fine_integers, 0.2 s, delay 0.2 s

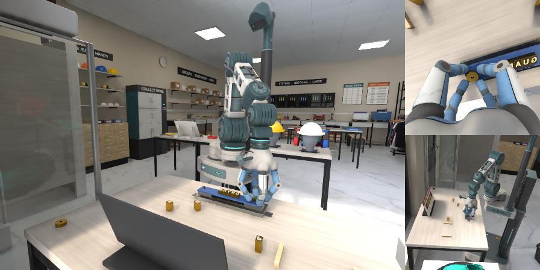R 257 362 53, 0 0 -100, -68 -73 0, 34, tips 0 -26 158, 26 0 157, 0 26 157, -26 0 157. Base. Camera 765 706 324, -62 -77 -12, -78 63 1
25677,36241,5297,29233,-11494,-6,3369,0,-2622,15789,2635,0,15721,0,2647,15744,-2595,0,15740,0,0,0

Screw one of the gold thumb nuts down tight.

25708,36237,5318,29481,-10883,-3,3102,0,-2325,15738,2440,0,15719,0,2402,15742,-2339,0,15742,-5,1,3
